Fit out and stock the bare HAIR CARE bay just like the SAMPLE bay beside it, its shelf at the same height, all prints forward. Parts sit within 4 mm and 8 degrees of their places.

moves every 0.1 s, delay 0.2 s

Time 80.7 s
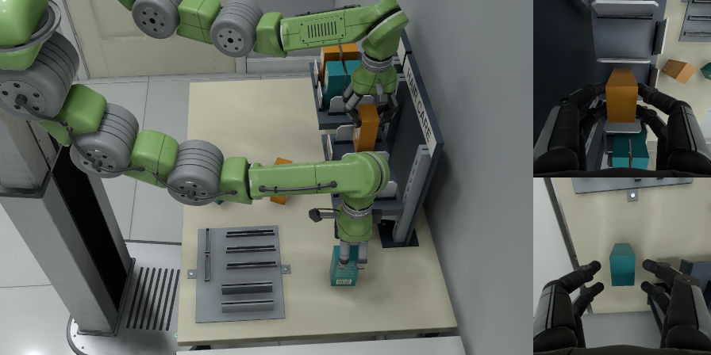C551 R541757409500600500499500600058t518463646i518537647m482537646r482463647e463699415 L554724475501600499400501495035t518524646i518474647m482474646r482525646e480679497

L498504501
hold
hold
hold
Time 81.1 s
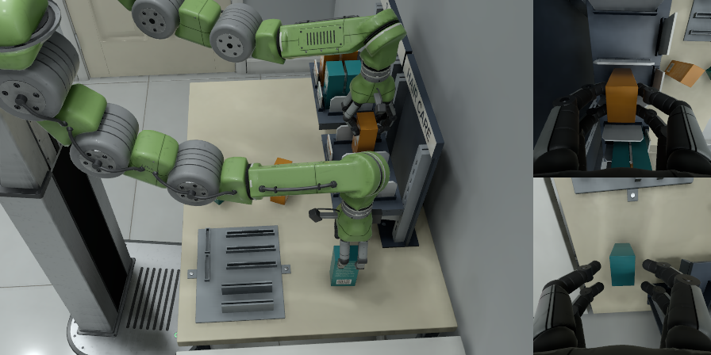C551 R540757409500600500499500600058t518463646i518537647m482537646r482463647e463699415 L554729475501600499400501495035t518524646i518474647m482474646r482525646e480681497

hold
R499508501t500505500i500495500m500495500r500505500 L498499500t500496499i500508498m500507499r500494499
R499517502 L499499499t500499500i500501500m500501500r500499500
R499520502500499500500t500505500i500495500m500495500r500505500 Lt500501500i500499500m500499500r500501500
R499516501t500505500i500495500m500495500r500505500 Lt500501500i500498500m500498500r500501500
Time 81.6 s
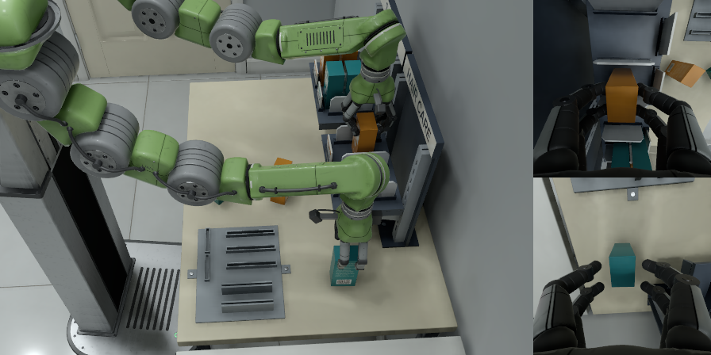C551 R541759409500600500499500600054t518465647i518535647m482535646r482465647e463699415 L554729475502600499400501495035t518525646i518474647m482474646r482525647e480681497

R499509500t500505500i500495500m500495500r500505500 Lt500502500i500498500m500498500r500502500
Rt500505500i500495500m500495500r500505500 L498497501t500503500i500498500m500498500r500502500
Rt500505500i500495500m500495500r500505500 L498492501t500508500i500493500m500492500r500508500
Rt500505500i500495500m500495500r500505500 L497485501500502500500t500513500i500488500m500487500r500513500
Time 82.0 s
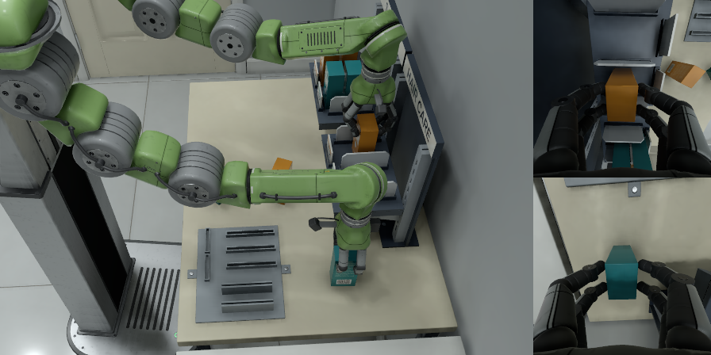C551 R541765409500600500498500600040t518472647i518528647m482528646r482471647e463701415 L554728474502600499400501495041t518528647i518471647m482471647r482528647e480681497

Rt501500500i500499500m500499500r500502500 L495476501501508500500t500515500i500485500m500485500r500516500
Rt500503499i500495499m500495499r500506499 L491472502502515500500
Rt500507498i500489497m500490497r500511497 L480474502503524500500
R498498501t500510497i500486496m500486496r500514496 L467482502504532500500
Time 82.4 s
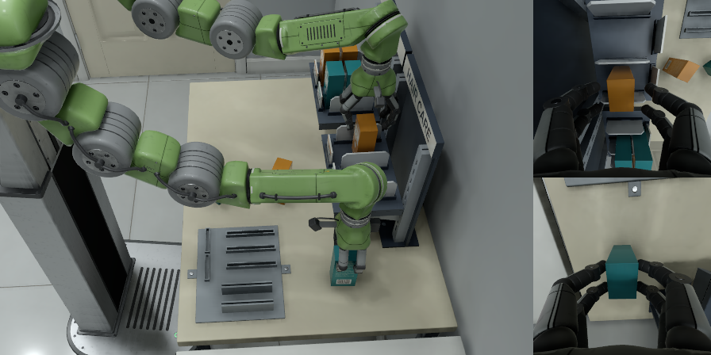C551 R541765409500600500498500600037t519473647i518527647m482527647r482473647e463701415 L553720475502600500400502505070t518543647i518457647m482457647r482543647e480677497

R498492501500499500500 L459493500504536499500
R499482501500497500500r500513496 L458503499504537499500
R501467502500490500500e504493500 L460514497504537499500e463514503
R503455505500482500500i500487496e505494500 L463522496504537499500e464518504
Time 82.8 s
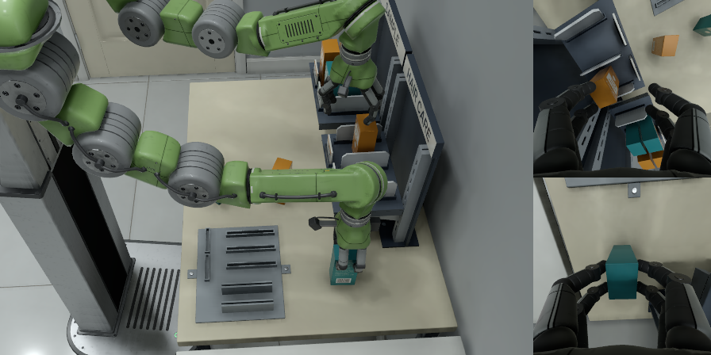C551 R541762410500600500496500600035t519475646i518526646m482525646r482475647e463700415 L539716474505600504414503550074t518545647i518455647m482455647r482545647e467680498

R506446509500475500500 L467529496504537498500
R509443513499471500500 L469533497503536497500
R511442516499468500500 L471535497503536497500
R510444518500466501500 L471537499502536497500
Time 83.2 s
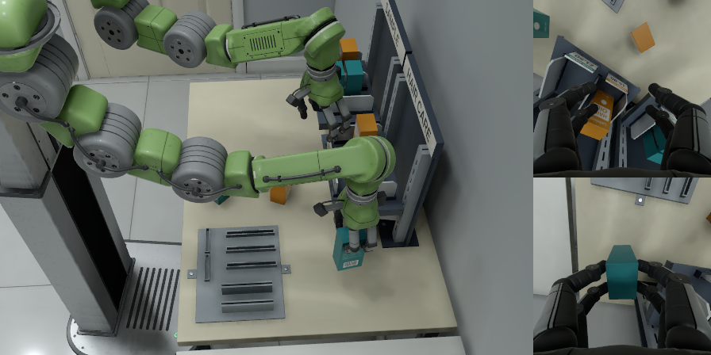C551 R543745412500600500471500596035t519475646i518526646m482525646r482475647e465698416 L527725473510599505445501584074t518545647i518455647m482455647r482545647e455686499

R510444522500465500500 L470538499501537496500
R510446525500464500500 L468540501501536496500
R510450532500464500500 L468541501500533496500e462521518
R510455537500465500500 L470539501500530497500
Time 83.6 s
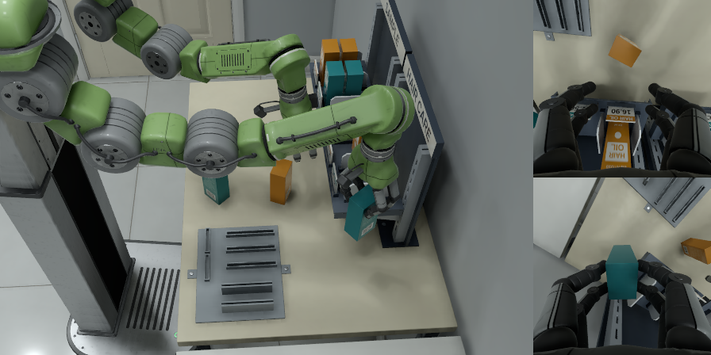C551 R548720421500600500426500567035t519475646i518526646m482525646r482475647e473679420 L514743472518598500500500600074t518545647i518455647m482455647r482545647e436701506

R510467546500466500500 L478529501499522498500
R509481551500467500500 L486519501500513499500
R508498551500470499500 L494509501500505499500
R506511545500474499500e504488523 L497503500500502500500e498503501
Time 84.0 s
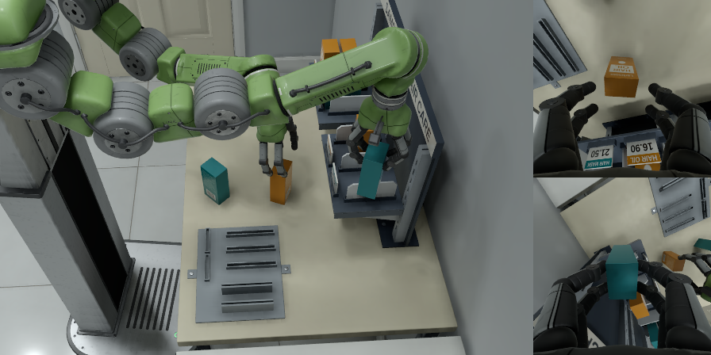C551 R552706439500600500403500524034t519475646i518526646m482525646r482475647e478664429 L505755472520598493533500595074t518545647i518455647m482455647r482545647e425707511

R503517530500482499500
R501515515501489499500
R498510504501495499500 L498500500
hold
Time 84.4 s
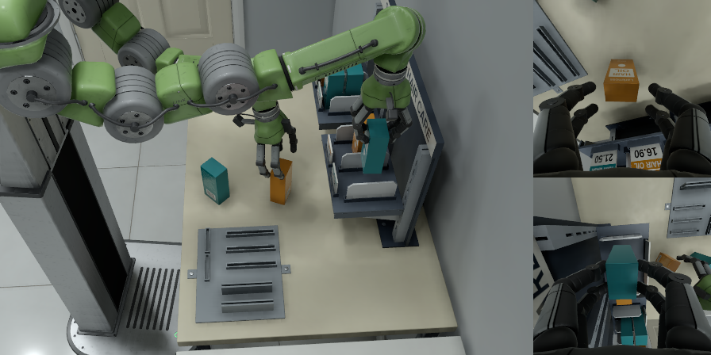C551 R555712452500600499400500496034t519475646i518526646m482525646r482475647e479661436 L504756472520598493535500594074t518545647i518455647m482455647r482545647e424707512

hold
hold
hold
hold
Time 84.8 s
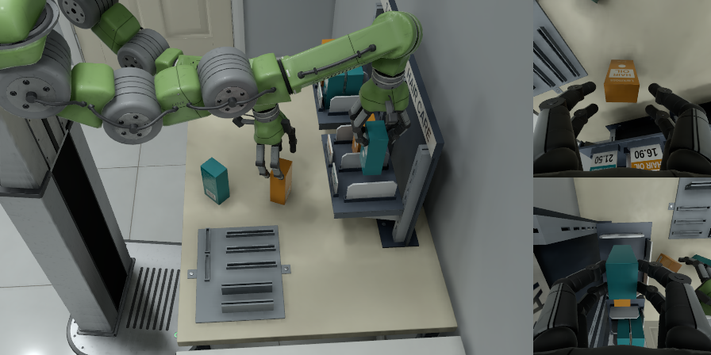C551 R554713452501600500400501494034t519475646i518526646m482525646r482475647e479663436 L504756472520598493534500594074t518545647i518455647m482455647r482545647e424707512

hold
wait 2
R498499498 L499500499
L500500498
hold
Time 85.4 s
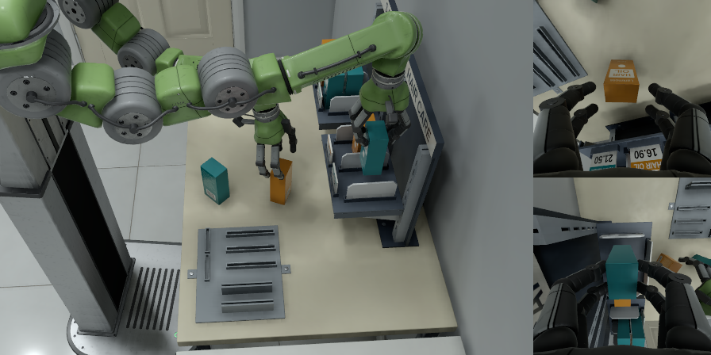C551 R554713452501600500400501494034t519475646i518526646m482525646r482475647e479663436 L504756472520598493534500594074t518545647i518455647m482455647r482545647e424707512

hold
hold
R499505500
R500512500
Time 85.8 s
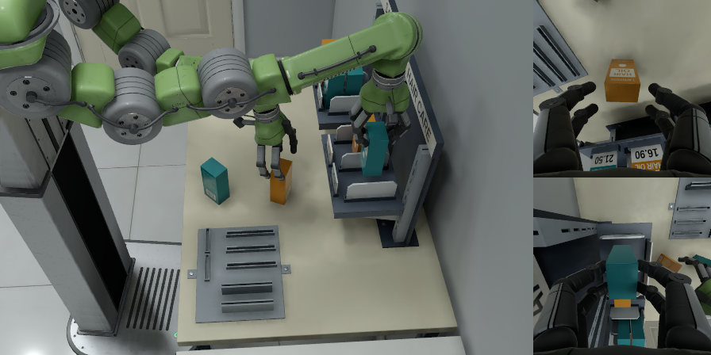C551 R555713452501600500400501494034t519475646i518526646m482525646r482475647e479663436 L505756471520598493534500594074t518545647i518455647m482455647r482545647e424707511

R500521499
R500524499500499500500
R499525499
R499521500500500500500
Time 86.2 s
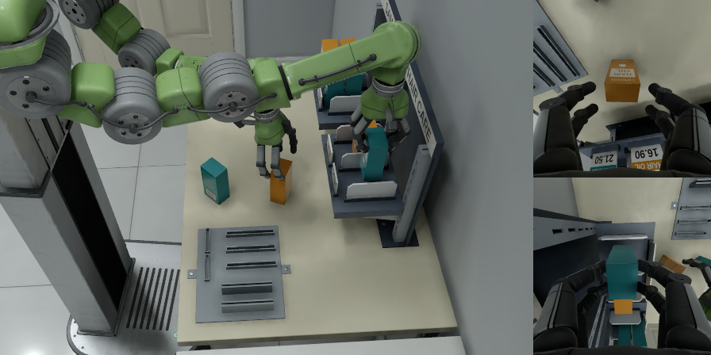C551 R555721452500600500400500494034t519475646i518526646m482525646r482475647e479666436 L505756471520598493534500594074t518545647i518455647m482455647r482545647e424707511

R498516500
R498510500
R498504500
hold
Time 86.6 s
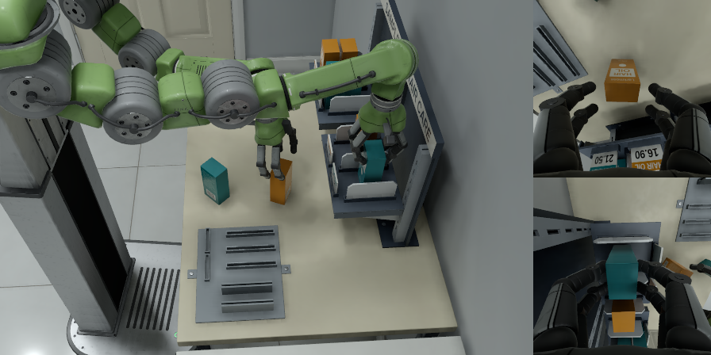C551 R555728452500600500400500494034t519475646i518526646m482525646r482475647e479669436 L505756471520598493534500594074t518545647i518455647m482455647r482545647e424707511

hold
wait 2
Rt500504499i501493498m501494498r501507498 L498509500t500495500i500504500m500505500r500495500
R499499500t500499500i500499500m500499500r500501500 L498518500
Ri500501500m500501500r500499500 L498521500t500495500i500504500m500505500
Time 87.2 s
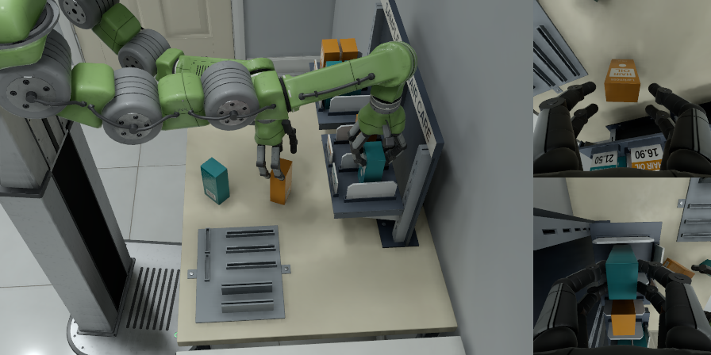C551 R555729452500600500400500494035t519475646i518526646m482525646r482475647e479670436 L505757471520598493534500594074t518545647i518455647m482455647r482545647e424708511

Rt500499500i500502500m500502500r500498500 L499518500t500495500i500505500m500505500r500495500
Rt500498500i500502500m500502500r500498500 L498511500t500495500i500505500m500505500r500495500
R498497500t500497500i500502500m500502500r500498500 Lt500495500i500505500m500505500r500495500
R498492500t500492500i500508500m500508500r500492500 Lt500495500i500505500m500505500r500495500
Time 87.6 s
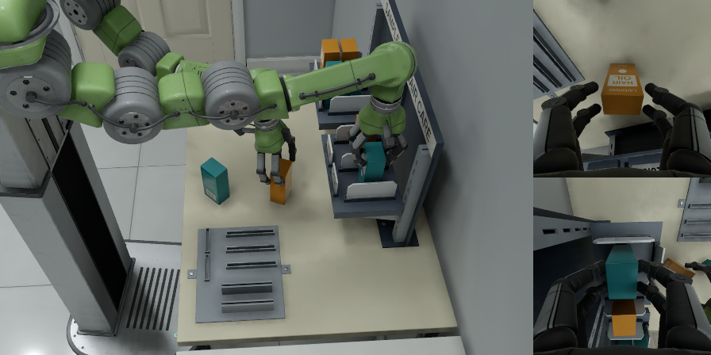C551 R556729452500600500400500494039t519473646i518528647m482528646r482472647e479670436 L504765471520598493534500594062t518538647i518460647m482461647r482539647e424710512

R497485499t500487500i500513500m500513500r500487500 Lt500495500i500505500m500505500r500495500
R496477497500502500500t500486500i500515500m500515500r500485500 Lt500498500i500505500m500505500r500495500
R491475492500505500500t500490500 Lt500498499i500503499m500503499r500497499
R481478481500512500500 Lt500494498i500508498m500508498r500492498
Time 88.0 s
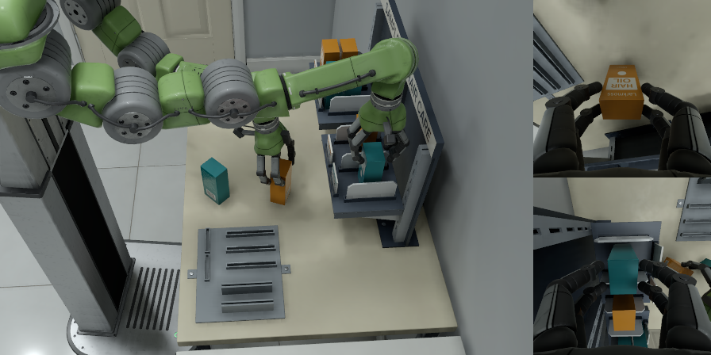C551 R555725452501600500400501494058t519463647i518537647m482537647r482464647e479668436 L504765471520598493534500594053t518533647i518464647m482465647r482535647e423710512

R470487470500518500500 L499498499t500490498i500513497m500513497r500487497
R462501463500524501500 L499492499500499500500t500490498i500514497m500515497r500486497
R458515462500528501500 L499483499500498499500
R457526466500529501500 L500468499500495499500
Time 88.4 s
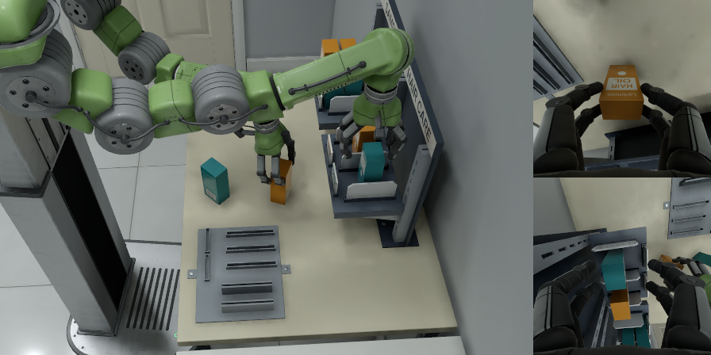C551 R548717444502600500401502513073t519456647i518545647m482544647r482456647e470674430 L504765471520598493534500594051t518532646i518466646m482466646r482533646e424710512

R457533471500529501500 L502454498500492500500
R459535477499527502500 L506445498500490500500
R463534482499524502500 L510442498500489500500
R472527489500517501500 L515442499500489500500
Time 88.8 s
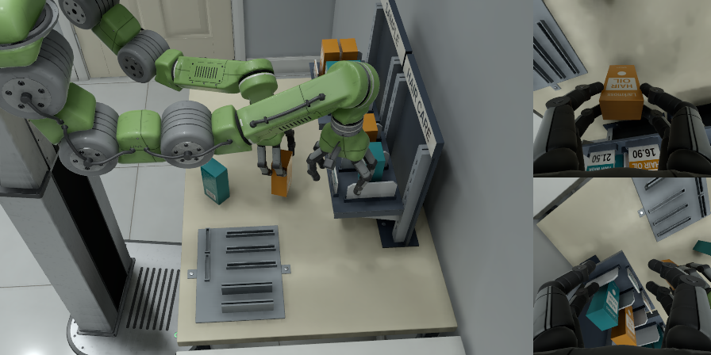C551 R531728431502600500414501551073t519455647i518545647m482545646r482456647e454690424 L505751471521598494526500597050t518532646i518466646m482467646r482533646e426705510

R481518493500510501500 L520443500500490500500
R490508497 L526446502500490500500
L532450503500490500500
L538456505500491500500
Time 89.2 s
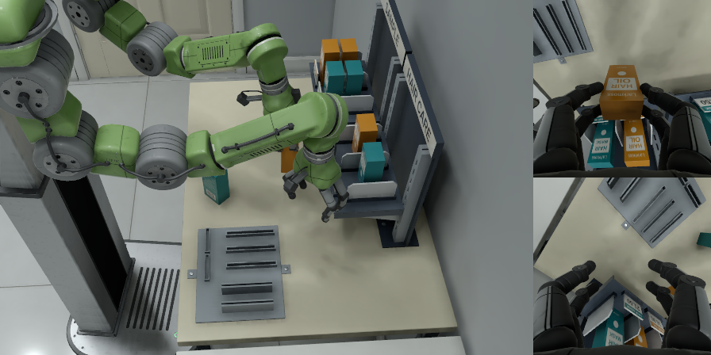C551 R521737426501600500427500568073t519455647i518545647m482545646r482456647e446697422 L512728471522598497512500599050t518532646i518466646m482467646r482533646e437695505

L542464505500492499500
R499500500500501500500 L543479505500493499500
L540494504500495499500
R498499500500500500500 L529505503500496499500
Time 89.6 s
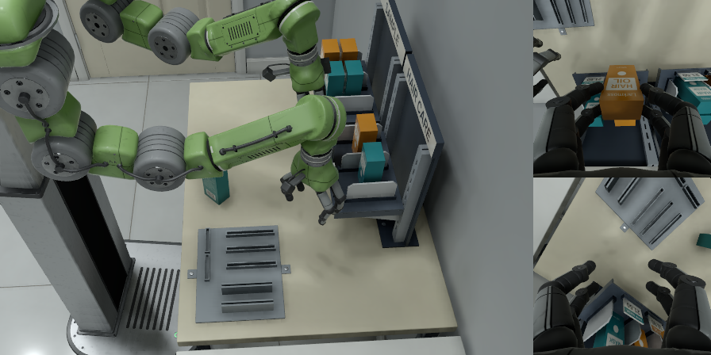C551 R521738426500600500426500568073t519455647i518545647m482545646r482456647e446697422 L526713472522598500500500600050t518532646i518466646m482467646r482533646e449685501

L517508502
L506507501500499499500
R498499501
hold
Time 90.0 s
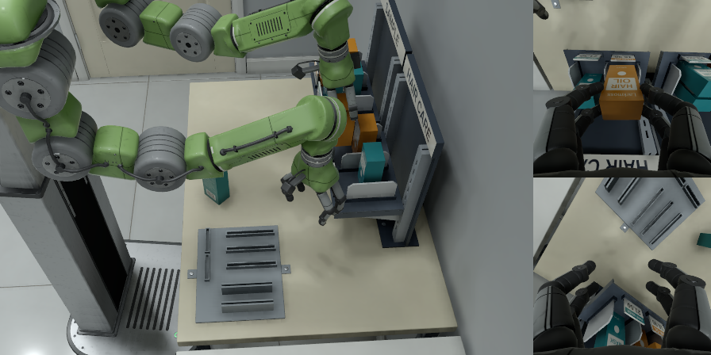C551 R521738426500600500427500568073t519455647i518545647m482545646r482456647e446697422 L540714474522598501494500600050t518532646i518466646m482467646r482533646e460683499

L499499500
hold
hold
hold
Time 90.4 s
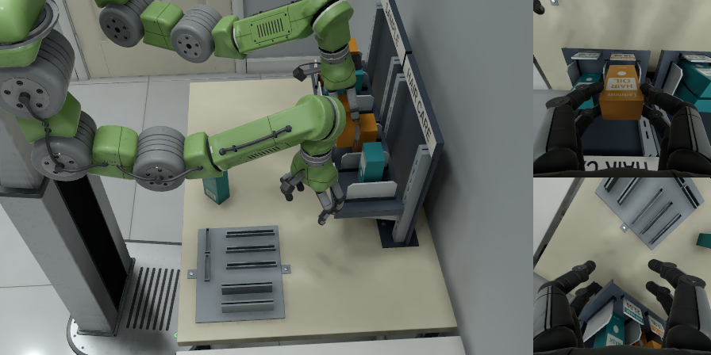C551 R520738426500600500427500568073t519455647i518545647m482545646r482456647e446697422 L540714474522598501494500600050t518532646i518466646m482467646r482533646e459683499

hold
hold
hold
hold
R500499501 L498499501
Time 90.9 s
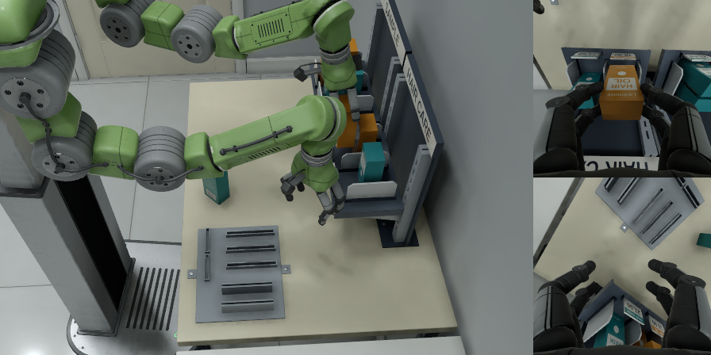C551 R520738426500600500427500568073t519455647i518545647m482545646r482456647e446697422 L540714474522597501494500600050t518532646i518466646m482467646r482533646e460683499

hold
hold
hold
L499505501500501500500
L499512501500502500500
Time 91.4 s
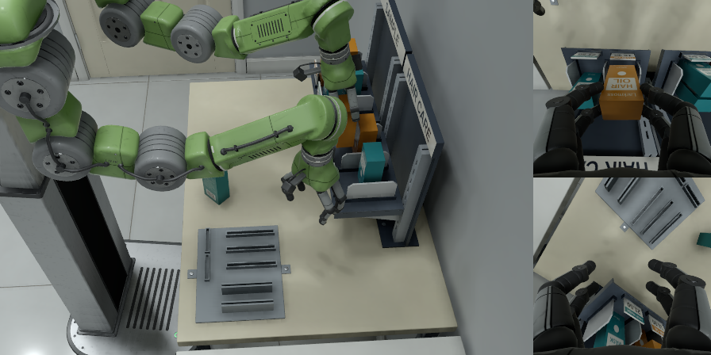C551 R521738426500600500427500568073t519455647i518545647m482545646r482456647e447697422 L540714474522598501494500600050t518532646i518466646m482467646r482533646e459683499

L499521501500502500500
L500524501
L500525501
L500521501
